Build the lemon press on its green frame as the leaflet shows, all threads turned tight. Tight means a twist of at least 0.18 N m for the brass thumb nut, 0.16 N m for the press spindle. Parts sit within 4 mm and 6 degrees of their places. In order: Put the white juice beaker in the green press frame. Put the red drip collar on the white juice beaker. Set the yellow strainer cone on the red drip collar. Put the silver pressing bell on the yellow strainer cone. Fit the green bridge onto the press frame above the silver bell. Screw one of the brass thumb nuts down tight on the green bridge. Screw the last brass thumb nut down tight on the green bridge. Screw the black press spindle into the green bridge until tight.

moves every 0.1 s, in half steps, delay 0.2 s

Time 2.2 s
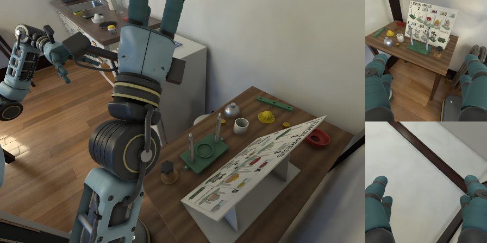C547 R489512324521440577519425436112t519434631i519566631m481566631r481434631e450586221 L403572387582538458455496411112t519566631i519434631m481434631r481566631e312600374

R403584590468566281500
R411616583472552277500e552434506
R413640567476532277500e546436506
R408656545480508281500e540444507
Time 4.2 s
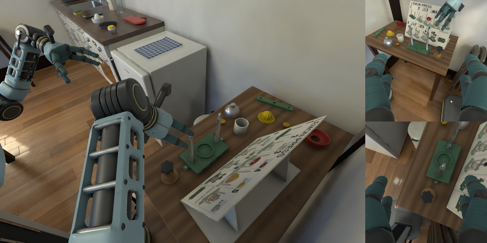C547 R482593326521587545586506450112t519434631i519566631m481566631r481434631e471559226 L403572387582538458455496411112t519566631i519434631m481434631r481566631e312600374

hold
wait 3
R496498498
hold
R496498498
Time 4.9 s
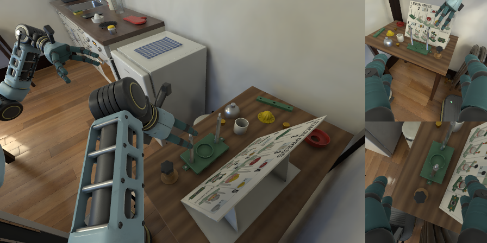C547 R483592325524587543587500451112t519434631i519566631m481566631r481434631e471559226 L403572387582538458455496411112t519566631i519434631m481434631r481566631e312600374

R496498498
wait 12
R500498498
hold
hold
hold
hold
hold
hold
hold
Rt500506500i500494500m500494500r500506500
Rt500512500i500488500m500488500r500512500
Rt500512500i500488500m500488500r500512500
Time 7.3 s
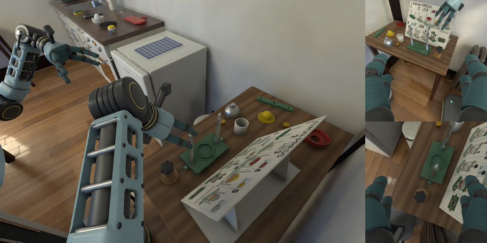C547 R483592325524587543587500451112t519434631i519566631m481566631r481434631e471558226 L403572387582538458455496411112t519566631i519434631m481434631r481566631e312600374

Rt500511500i500489500m500489500r500511500
Rt500511500i500489500m500489500r500511500
Rt500507500i500494500m500493500r500506500
Rt500508500i500487500m500486500r500513500
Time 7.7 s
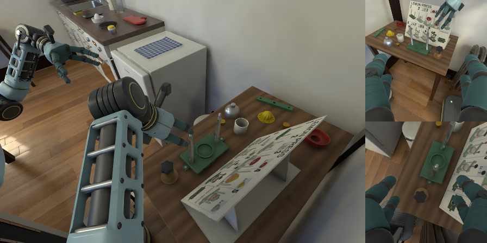C547 R483592325524587543587500451087t519449631i519552631m481552631r481448631e471558226 L403572387582538458455496411112t519566631i519434631m481434631r481566631e312600374

Rt500503500i500497500m500497500r500503500
Ri500497500m500497500r500503500
Rt500513499i500482498m500482498r500518498
Rt500500499i500500499m500500499r500500499
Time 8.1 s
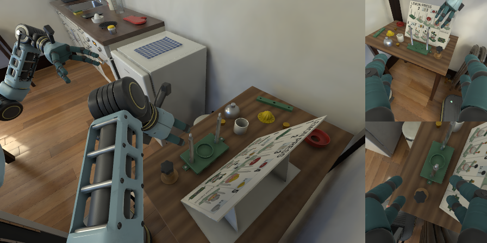C547 R483592325524587543587500451070t519457631i519543632m481542632r481457632e471558226 L403572387582538458455496411112t519566631i519434631m481434631r481566631e312600374

Rt500498500
Ri500508500m500509500r500492500
Rt500497500
hold
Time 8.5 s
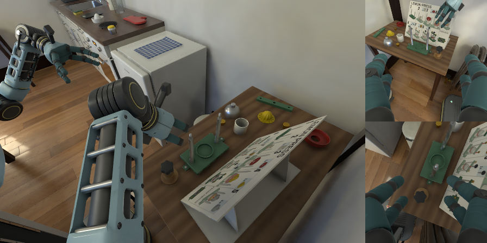C547 R483592325524587543587500451066t519459631i519540631m481540631r481460631e471558226 L403572387582538458455496411112t519566631i519434631m481434631r481566631e312600374

hold
B500500499
B503503492
B507507479
B513512464
B518517450
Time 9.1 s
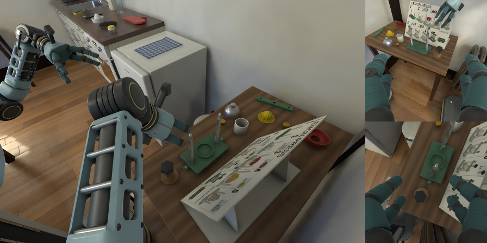C547 R483592324525587543587500450070t519457631i519542631m481543631r481458631e471558225 L403572387582538457455497411112t519566631i519434631m481434631r481566631e313600375

B522521439
R498500504500500498500 B524523431
B526524427
B527524426
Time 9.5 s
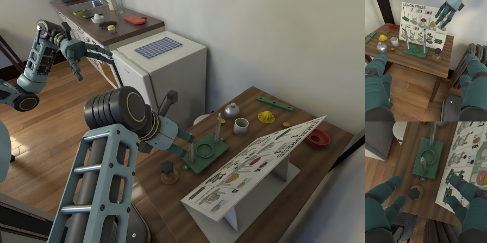C547 R487592316530587540579500439070t519457631i519542631m481543631r481458631e461558220 L417572390575538446443496418112t519566631i519434631m481434631r481566631e325600390

B526523428
B523520435
B519518444
B515514457
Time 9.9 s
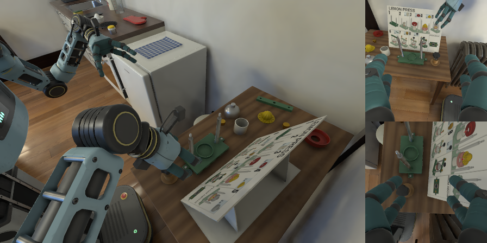C547 R491592304539586532564500423070t519457631i519542631m481543631r481458631e445558215 L438572390562538431427496432112t519566631i519434631m481434631r481566631e348600409

B510510471
B505505486
B501503494
R496498496 L496498498 B501504492
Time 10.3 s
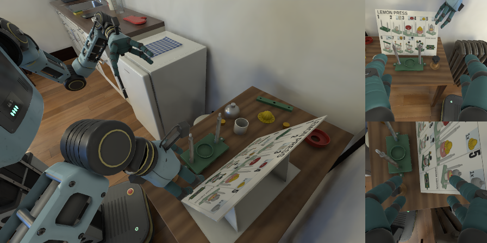C547 R492592295543586527553500415070t519457631i519542631m481543631r481458631e434558213 L451572388552538424418496442112t519566631i519434631m481434631r481566631e364600419

B503509485
B505514477
B507518470
B509522462
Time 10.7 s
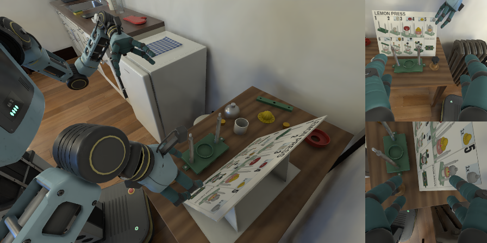C547 R491592292544586526551500414070t519457631i519542631m481543631r481458631e431558213 L452571386550538422417497445112t519566631i519434631m481434631r481566631e367600421

B511526456
B512529450
B513532444
B515536438
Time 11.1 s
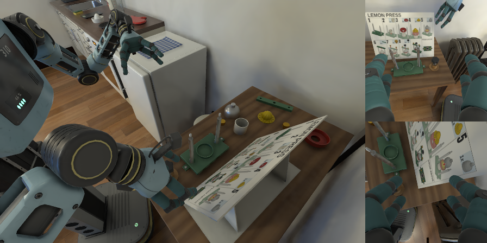C547 R488592289546586521541500409070t519457631i519542631m481543631r481458631e420558216 L459572387541538417411496454112t519566631i519434631m481434631r481566631e378600430

B516539434
B517541429
B518543425
B520545421
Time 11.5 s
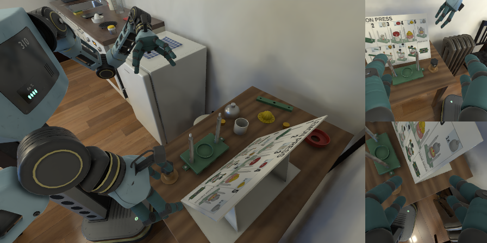C547 R481592284549586512525500403070t519457631i519542631m481543631r481458631e401558224 L471572385526538411405496470112t519566631i519434631m481434631r481566631e398600441

B521547419
B521548417
B521549415
B522550413
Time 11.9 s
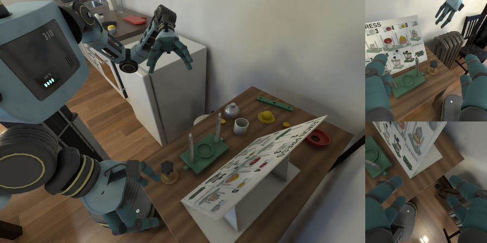C547 R472592278550586501502500400070t519457631i519542631m481543631r481458631e381558238 L485572379505538408400496493112t519566631i519434631m481434631r481566631e427600451

B523550413
B522549414
B522549415
B521548416
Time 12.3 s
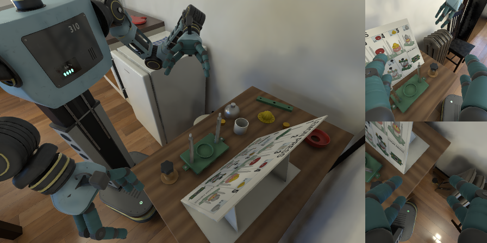C547 R460592275549586488477500403070t519457631i519542631m481543631r481458631e362558260 L498572370482538409402496518112t519566631i519434631m481434631r481566631e460600453

B521547417
B520546420
B519544424
B518542428
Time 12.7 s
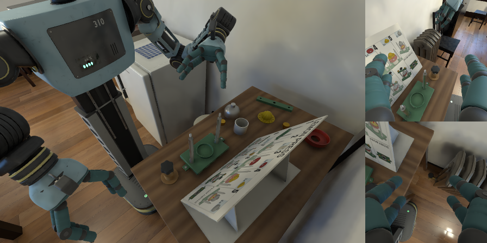C547 R449592275544586476454500411070t519457631i519542631m481543631r481458631e349558284 L509572357460538417409496542112t519566631i519434631m481434631r481566631e492600447

B516539433
B515536437
B514533443
B512530448
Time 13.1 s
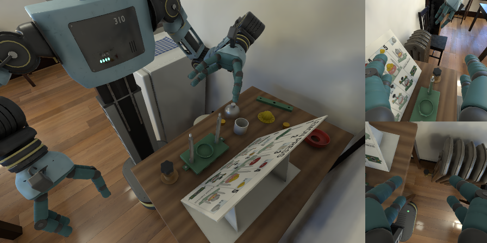C547 R439592277538586467436500423070t519457631i519542631m481543631r481458631e344558307 L515572345443538427420496560112t519566631i519434631m481434631r481566631e519600436

B510527455
B509523461
B508519468
B506514474
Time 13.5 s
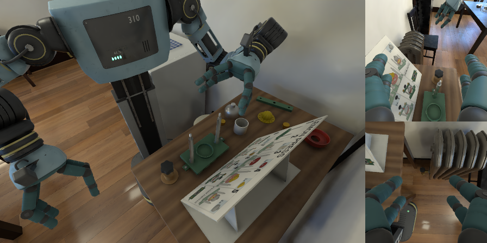C547 R432592280533586462424500434070t519457631i519542631m481543631r481458631e343558325 L518572335432538437431496572112t519566631i519434631m481434631r481566631e535600425

B504510482
B502506489
hold
hold
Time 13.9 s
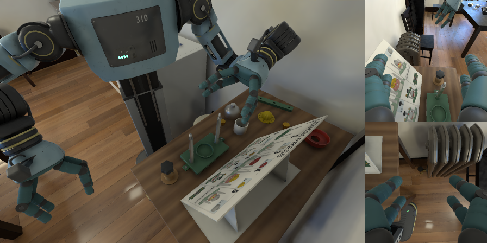C547 R429592282529586459420500441070t519457631i519542631m481543631r481458631e343558333 L519572330428538442437496577112t519566631i519434631m481434631r481566631e543600418

hold
hold
hold
hold
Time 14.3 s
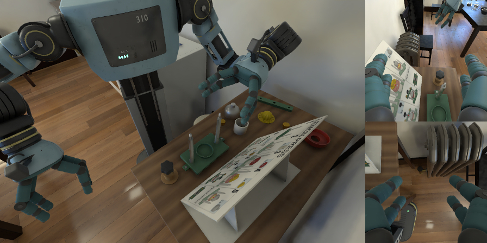C547 R428592282529586459419500441070t519457631i519542631m481543631r481458631e343558334 L518572329427538443437496578112t519566631i519434631m481434631r481566631e544600417

hold
L507508514502498498500
L515520529502494496500t500499500i500501500m500501500r500499500
L530538553506488492500t500495502i500507503m500507503r500493503
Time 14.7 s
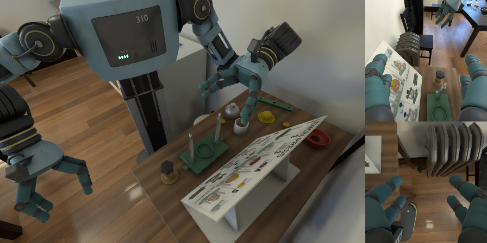C547 R428592282529586459419500441070t519457631i519542631m481543631r481458631e343558334 L518572329427538443437496578112t519566631i519434631m481434631r481566631e544600417

L541554574508484488500t500496500i500504500m500504500r500496500
L553566590513480486500t500490503i500516504m500516504r500484504
L558574598515480487500t500498499i500501499m500501499r500499499e450504606
L560580600515478485500t500498499i500501499m500501499r500499499e438502604
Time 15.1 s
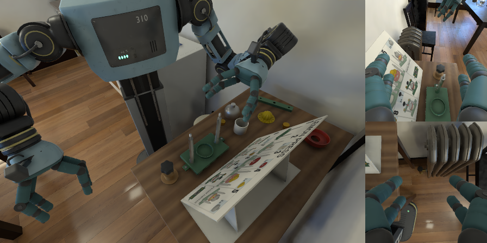C547 R428592282529586459419500441070t519457631i519542631m481543631r481458631e343558334 L523577335432542440433497574108t519563632i519438632m481438632r481562632e542601426

L560582602517476485500t500496501i500507501m500507501r500493501e430498598
L558582602519476485500t500498499i500500498m500500498r500500498e427490593
L558582602521474485500t500498499i500501498m500501498r500499498e425486583
L558584602523472485500i500499498m500499498r500501498
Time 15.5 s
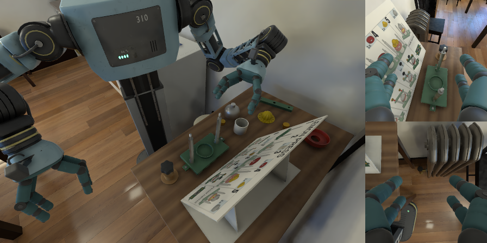C547 R428592282529586459419500441070t519457631i519542631m481543631r481458631e343558334 L533590351444551435424497565099t519558632i519443633m481443633r481557633e533602444

L558586600523470483500t500497499i500502499m500502499r500498499
L556586598527468483500t500496500i500504500m500504500r500496500
L553586594529466483500t500495500i500505500m500505500r500495500
L547586584531464485500t500495500i500505500m500505500r500495500
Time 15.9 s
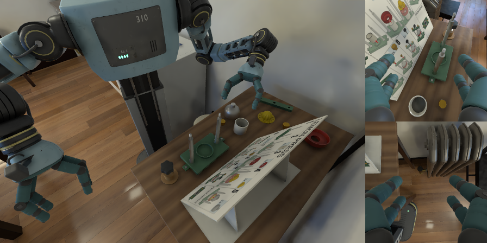C547 R428592282529586459419500441070t519457631i519542631m481543631r481458631e343558334 L543603367458563434414498552094t519555631i519445631m481445631r481555631e520599457

L543584574533462485500t500495500i500505500m500505500r500495500
L534584555532464487500t500494501i500509501m500509501r500491501e451488516
L527584539528466489500t500483500i500526499m500526499r500474499
L515574517522476493500t500494500i500509500m500509500r500491500
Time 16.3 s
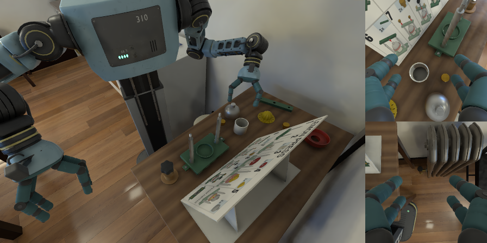C547 R428592282529586459419500441070t519457631i519542631m481543631r481458631e343558334 L551618381477575439406498534082t519549631i519450631m481450631r481550631e509595464

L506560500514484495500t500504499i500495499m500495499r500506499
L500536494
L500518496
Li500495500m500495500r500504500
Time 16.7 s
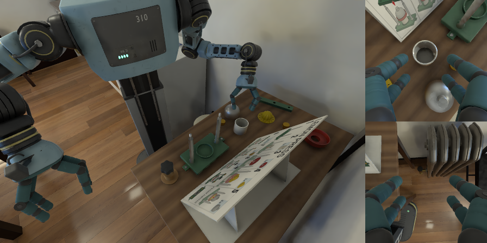C547 R428592282529586459419500441070t519457631i519542631m481543631r481458631e343558334 L555630385490584447402500519061t519541631i519463631m481463631r481537631e504595465

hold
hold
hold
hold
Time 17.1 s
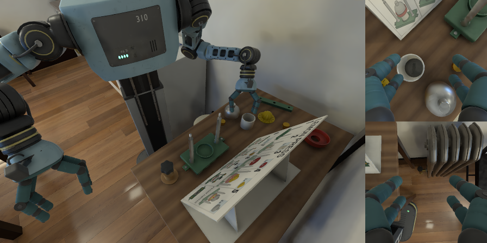C547 R428592282529586459419500441070t519457631i519542631m481543631r481458631e343558334 L555633385491585448401500517077t519547631i519453631m481453631r481547631e504595464

L508492512500496500500
L515482527500490500500
L528470547500480500500
L538462561500470500500e476490511
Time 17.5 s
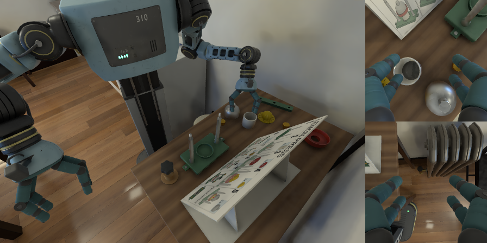C547 R428592282529586459419500441070t519457631i519542631m481543631r481458631e343558334 L556632385492585448401500516078t519547631i519453631m481453631r481547631e504595464

L540474558500466502500e474496503
L535496539500466502500
L524522511500474500500
L514538489
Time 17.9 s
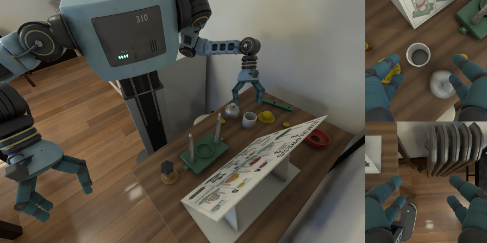C547 R428592282529586459419500441070t519457631i519542631m481543631r481458631e343558334 L562627394499585447400500500078t519547631i519453631m481453631r481547631e501593466

L507534484
hold
hold
hold
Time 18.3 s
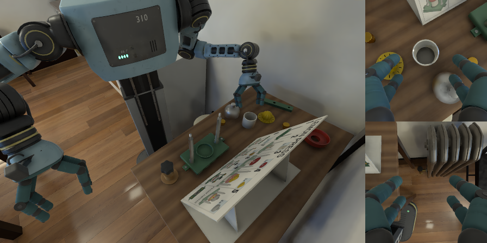C547 R428592282529586459419500441070t519457631i519542631m481543631r481458631e343558334 L564632393504585447400500492078t519547631i519453631m481453631r481547631e499595464

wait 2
L500504498t500499500
L502510496t500495500i500506500m500506500r500494500
L502520490500498500500i500504500m500504500r500496500
L503526486t500494500i500504500m500504500r500496500
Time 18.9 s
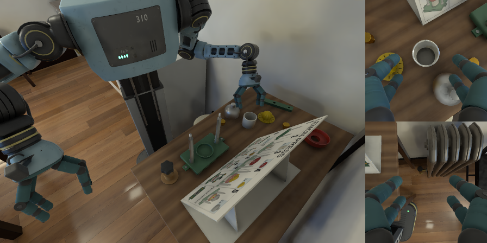C547 R428592282529586459419500441070t519457631i519542631m481543631r481458631e343558334 L564633393504585447400500492078t519547631i519453631m481453631r481547631e499595464

L501532480t500496500i500504500m500504500r500496500
L503536478t500496500i500505500m500505500r500495500
L501538478
L503536478t500496500i500505500m500505500r500495500e503516480
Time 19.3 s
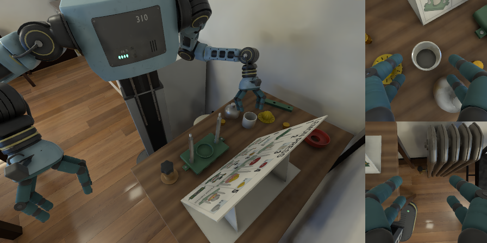C547 R428592282529586459419500441070t519457631i519542631m481543631r481458631e343558334 L565637390505585447400500491067t519540631i519457631m481457631r481542631e499596463

L503534480t500499500i500501500m500501500r500499500
L501530482i500501500m500501500
L501524486t500501500
L500518490
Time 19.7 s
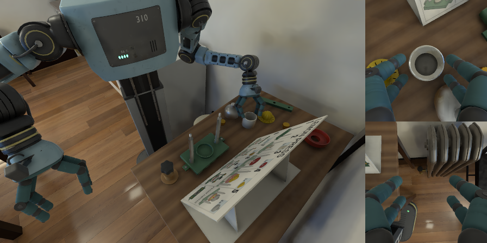C547 R428592282529586459419500441070t519457631i519542631m481543631r481458631e343558334 L565643386505585447400500491058t519537631i519462631m481462631r481538631e500598460

hold
hold
hold
Lt500494500i500506500m500506500r500494500
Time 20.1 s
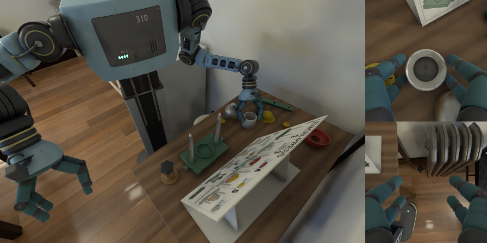C547 R428592282529586459419500441070t519457631i519542631m481543631r481458631e343558334 L565646384505585447400500491059t519538631i519462631m481462631r481538631e501600458

Lt500488500i500512500m500512500r500488500
Lt500498500i500502500m500502500r500498500
Lt500496500i500507499m500507499r500493499
Lt500493498i500512497m500512497r500488497
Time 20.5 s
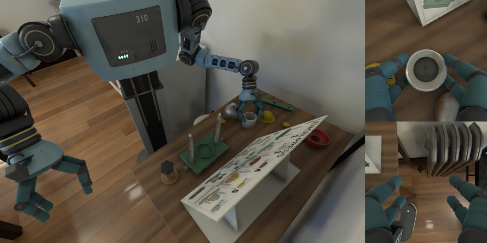C547 R428592282529586459419500441070t519457631i519542631m481543631r481458631e343558334 L565646384505585447400500491047t519531631i519468631m481468631r481532631e501600458

Lt500489498i500518496m500518496r500483496
Li500516496m500516496
hold
hold
